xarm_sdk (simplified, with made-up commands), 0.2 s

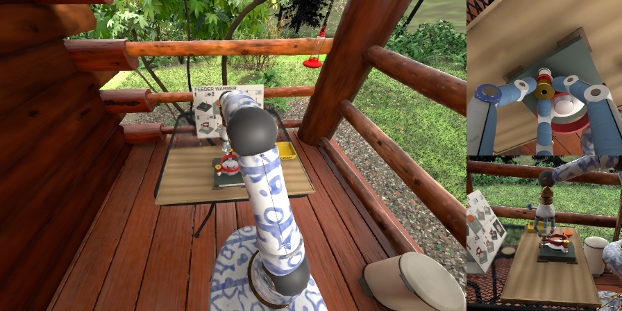R 556 55 844, 0 1 -100, -93 -38 0, 23, tips 0 -20 147, 17 10 147, -17 10 147. Camera 19 137 1377, 68 -12 -73, -18 -98 0
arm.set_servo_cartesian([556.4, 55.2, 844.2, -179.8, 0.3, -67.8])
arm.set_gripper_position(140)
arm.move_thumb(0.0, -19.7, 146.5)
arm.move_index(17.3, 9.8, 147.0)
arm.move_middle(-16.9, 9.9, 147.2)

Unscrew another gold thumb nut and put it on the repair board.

arm.set_servo_cartesian([556.6, 55.1, 844.0, -180.0, 0.0, -68.1])
arm.set_gripper_position(48)
arm.move_thumb(0.0, -17.3, 146.3)
arm.move_index(13.9, 7.8, 145.0)
arm.move_middle(-12.4, 7.5, 145.2)
